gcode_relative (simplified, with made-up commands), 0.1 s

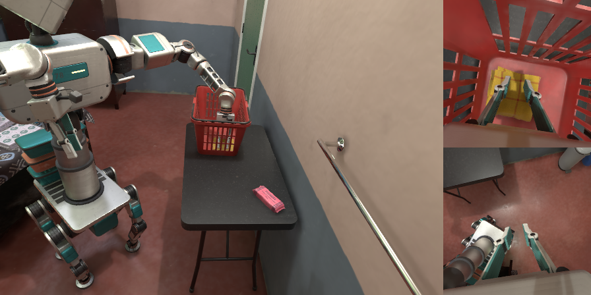R 425 -120 369, 18 10 -98, 69 -72 6, 30. L 430 627 28, 20 -23 -95, -77 -64 0, 36. Camera 1175 -363 896, -49 65 -58, 75 65 9

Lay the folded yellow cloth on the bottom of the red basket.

T2 G91 G1 X2.1 Y-1.7 Z0.5
